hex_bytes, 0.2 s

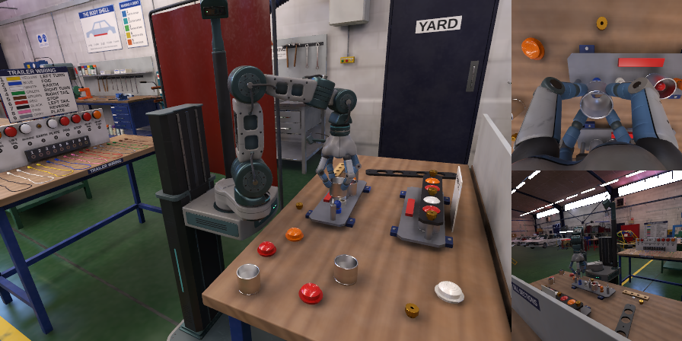R 244 389 895, 0 100 0, 96 0 27, 50, tips 0 -34 156, 34 0 157, 0 35 156, -35 0 157. Base. Camera 524, -2 35 94, 100 7 0

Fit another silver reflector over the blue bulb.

8018028B7800800800C82800800800800800800800800800800800800800800800
